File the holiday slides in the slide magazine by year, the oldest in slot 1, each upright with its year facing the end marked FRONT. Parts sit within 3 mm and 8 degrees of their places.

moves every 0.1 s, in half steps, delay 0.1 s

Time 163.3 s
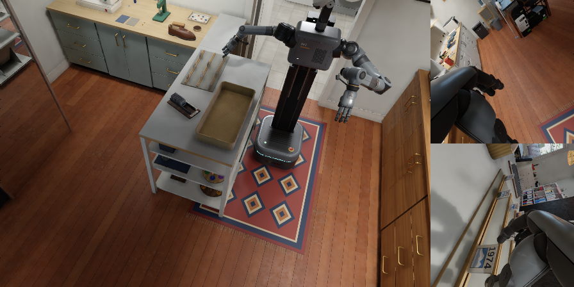C553 R536883766444581515461490408036t516510624i527582625m506543575r487540566e649818753 L691805540500600499528501596096t517513622i529394623m506393625r482393621e769804599

R500512500
hold
hold
hold
Rt501504500i500495500
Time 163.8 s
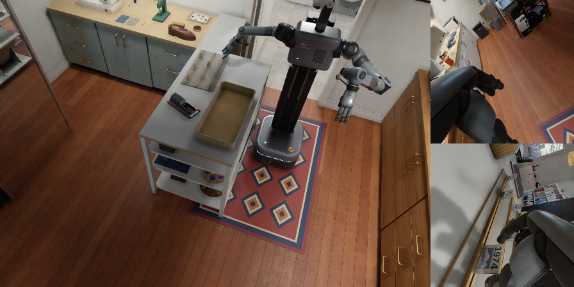C553 R536885766444581514462490408036t516510624i527582625m506543575r487540566e648819754 L691805540500600499528501596096t517513622i529394623m506393625r482393621e769804599

hold
Ri500495500
Rt500503500i500496500
Rt500500499i500498500
Rt500502499i500496499m500500498r500500499
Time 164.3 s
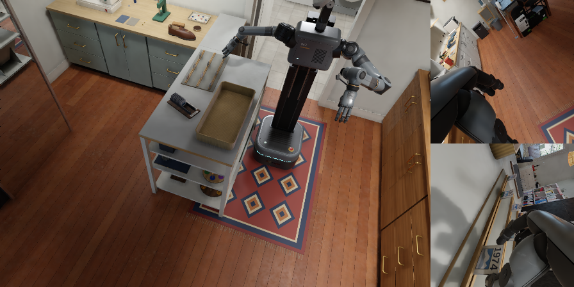C553 R536885766444581514462490408031t517513624i526577625m506543575r487540566e648819754 L691805540500600499528501596096t517513622i529394623m506393625r482393621e769804599

R500492500t500504499i499495499m500500497r500500497
R498476500e508494499
R492460503i500497500m500500497r500500497e504496500
R480446502e496498502
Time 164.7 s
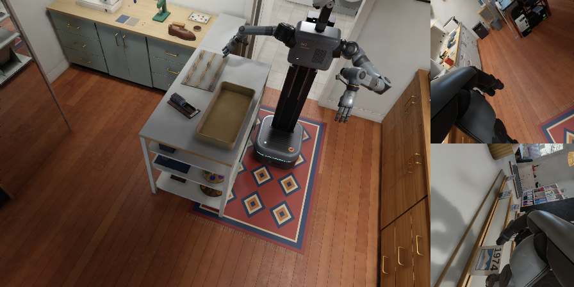C553 R536882766444581514462490408030t516513623i526576625m506544572r487540564e649818753 L691805540500600499528501596096t517513622i529394623m506393625r482393621e769804599

R465442488500502500500e488510499
R450446463500504500500e481530488
R447462435502506500500e477548476
R451482417504508500500e482542478
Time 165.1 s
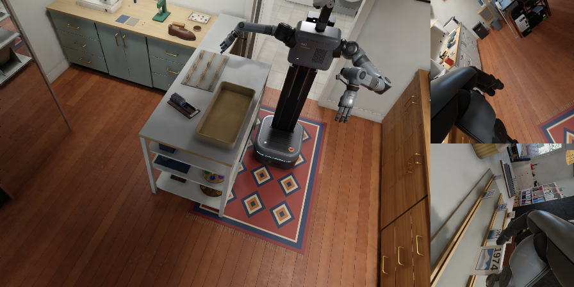C553 R529870762444582515461490409030t516514623i526576625m506544570r487540562e647821752 L691804541500600499528501596096t517513622i529394623m506393625r482393621e769804599

R454496406504508500500e481520492
R456498402502508500500e476512498
R456500402502508500500e469524491
R456502402502508500500e460536482
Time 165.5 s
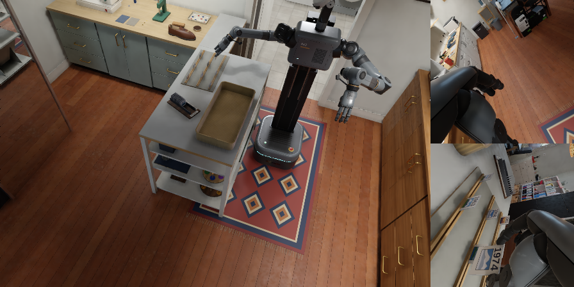C553 R519867743446582520456492411030t516514623i526576625m506544570r487540562e642827750 L691805540500600499528501596096t517513622i529394623m506393625r482393621e769803599

R454500402502508500500e453544473
R456500402502508498500e448548465
R456500402504508500500
R456500402504508500500
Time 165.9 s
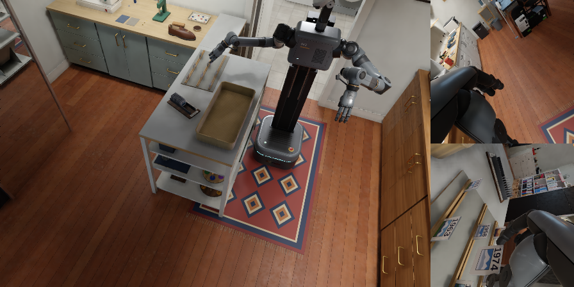C553 R509867722448582524450494414030t516514623i526576625m506544570r487540562e632837744 L691805540500600499528501596096t517513622i529394623m506393625r482393621e769804599

R456500402502508500500
R456500402502508500500t502503500i500496499
R456500404504508500500e433536435
R456500402504508500500
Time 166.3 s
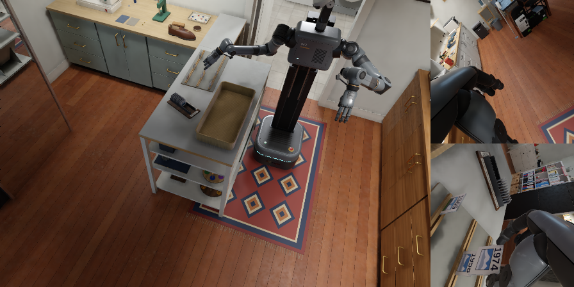C553 R500866701450582528445495417030t516514623i526576625m506544570r487540562e618846733 L691805540500600499528501596096t517513622i529394623m506393625r482393621e769804599

R456500402502508500500
R456500402502508500500
R456500402504508500500
R456500404504508500500
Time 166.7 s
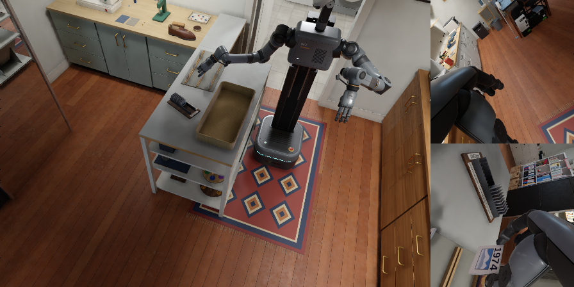C553 R490866680453582533440498420030t518513623i526576625m506544570r487540562e604851718 L691805540500600499528501596096t517513622i529394623m506393625r482393621e769804599

R456500404502508500500t500504500
R456500402502508500500
R456500402502508500500
R458500402502506500500
